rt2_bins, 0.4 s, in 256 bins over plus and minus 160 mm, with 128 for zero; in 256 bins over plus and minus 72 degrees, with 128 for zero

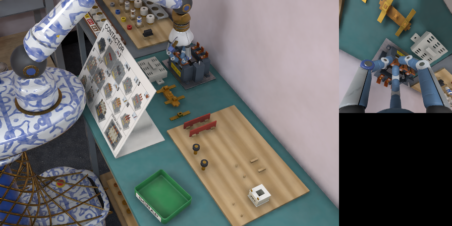R 609 -32 983, 6 1 -100, -15 99 0, 16, tips 0 -16 147, 14 8 146, -14 8 147. Base. Camera -54 -1100 2006, 35 59 -73, 88 -47 4

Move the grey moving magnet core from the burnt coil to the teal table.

0 151 146 129 124 130 193 226 128 128 128 128 128 128 128 128 128 128 128 128
